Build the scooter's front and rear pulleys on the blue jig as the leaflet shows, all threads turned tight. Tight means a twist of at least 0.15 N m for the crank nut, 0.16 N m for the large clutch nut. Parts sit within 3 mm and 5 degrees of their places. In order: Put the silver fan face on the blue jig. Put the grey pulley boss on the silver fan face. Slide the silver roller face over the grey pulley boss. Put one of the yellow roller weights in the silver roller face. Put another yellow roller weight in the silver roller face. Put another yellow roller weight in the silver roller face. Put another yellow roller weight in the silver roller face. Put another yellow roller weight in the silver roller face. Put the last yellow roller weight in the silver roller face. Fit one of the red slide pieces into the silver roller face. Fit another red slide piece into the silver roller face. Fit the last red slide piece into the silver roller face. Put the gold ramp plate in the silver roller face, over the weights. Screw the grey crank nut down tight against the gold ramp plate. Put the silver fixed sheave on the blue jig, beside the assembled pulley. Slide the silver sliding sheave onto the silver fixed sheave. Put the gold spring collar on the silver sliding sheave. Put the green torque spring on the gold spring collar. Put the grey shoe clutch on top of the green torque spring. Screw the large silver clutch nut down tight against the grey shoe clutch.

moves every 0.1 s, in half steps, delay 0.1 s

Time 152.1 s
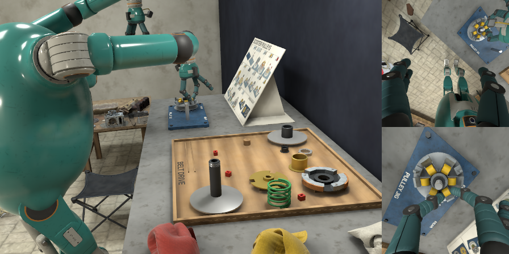C520 R493595599503600505575494566053t500490644i512518646m488603628e487534521 L443540617499600500565501424126t500575645i512426647m488426647e375507633

Rt500499500i500502500
hold
Rt500500501i500502500
Rt500501501i500502500
hold
Rt500501501
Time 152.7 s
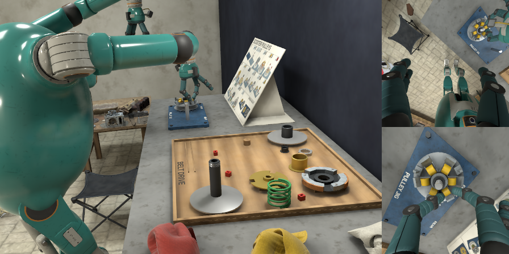C520 R493595599503600505575494566054t500490645i512520646m488603628e487534521 L443540617499600500565501424126t500575645i512426647m488426647e375507633

Rt500500501
R501492499t500498501
R501470499t500497501
R501450493t500496500
R502446480500498500500t500497499
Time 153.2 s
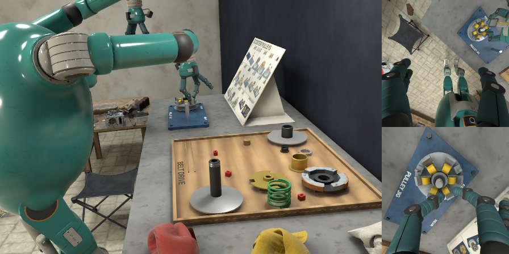C520 R493592599503600505575494566055t500490646i512521646m488603628e487533521 L443540617499600500565501424126t500575645i512426647m488426647e375507633

R503462459t500500499
R511482430499496501500t500501500
R516500405499494501500
R517506395499494501500t500501500
R515508393497496503500
